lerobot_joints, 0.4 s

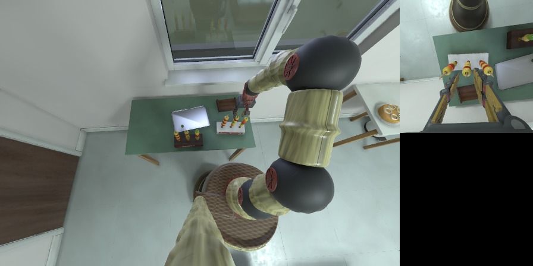R joints -4 11 41 99 0 28 -5, 521 31 253, 1 0 -100, -16 99 -1, 40. Torso joints 378. Base. Camera 34 202 1083, 35 6 -93, 18 -98 0
{"j1.pos": -3.7, "j2.pos": 11.2, "j3.pos": 40.8, "j4.pos": 98.8, "j5.pos": -0.4, "j6.pos": 28.4, "j7.pos": -5.4, "grip.pos": 30, "t1.pos": 378.1, "forward.pos": 0.0, "left.pos": 0.0, "turn_left.pos": 0.0}

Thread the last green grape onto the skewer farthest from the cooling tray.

{"j1.pos": -7.8, "j2.pos": 7.3, "j3.pos": 38.2, "j4.pos": 100.3, "j5.pos": 0.1, "j6.pos": 33.4, "j7.pos": -0.5, "grip.pos": 30, "t1.pos": 378.1, "forward.pos": -0.1, "left.pos": 0.0, "turn_left.pos": 0.0}
